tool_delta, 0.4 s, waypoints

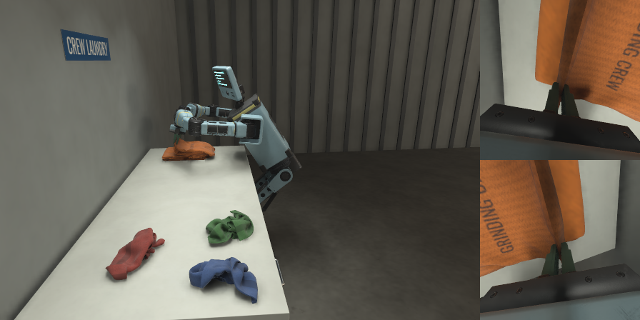R -485 559 2468, -26 97 -2, -96 -26 -7, 7. L -475 560 2276, -25 97 -1, 97 25 5, 7. Base. Camera 1489, -1 29 96, 100 2 0

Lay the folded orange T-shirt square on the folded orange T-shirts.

R500521536509500500493 L500478535491500499493 B500500500
